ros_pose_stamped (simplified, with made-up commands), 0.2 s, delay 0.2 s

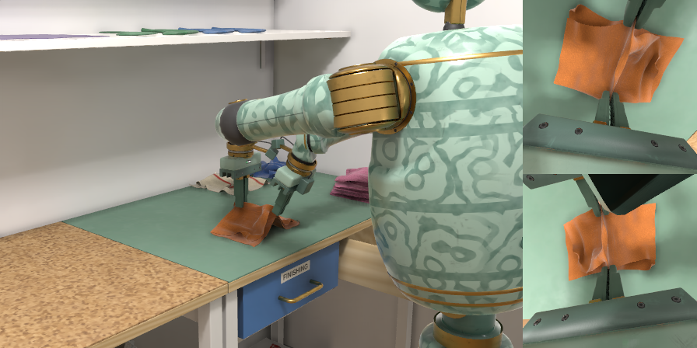R 495 53 864, 42 12 -90, 29 -96 1, 2. L 608 80 861, 0 0 -100, -25 97 0, 4. Base. Camera -603 995 1312, 75 -61 -24, -63 -78 0
right_pose: {position: {x: 0.4947, y: 0.0530, z: 0.8642}, orientation: {x: -0.963, y: -0.146, z: -0.224, w: 0.029}}
right_gripper: {position: 0.0019}
left_pose: {position: {x: 0.6082, y: 0.0797, z: 0.8611}, orientation: {x: 0.128, y: -0.992, z: 0.000, w: 0.002}}
left_gripper: {position: 0.0043}
base: {forward: 0.0000, left: 0.0000, turn_left: 0.000}

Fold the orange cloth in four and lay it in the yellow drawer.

right_pose: {position: {x: 0.4942, y: 0.0526, z: 0.8868}, orientation: {x: -0.965, y: -0.137, z: -0.222, w: 0.032}}
right_gripper: {position: 0.0000}
left_pose: {position: {x: 0.6077, y: 0.0791, z: 0.8847}, orientation: {x: 0.129, y: -0.992, z: 0.000, w: 0.002}}
left_gripper: {position: 0.0065}
base: {forward: 0.0001, left: 0.0001, turn_left: 0.000}
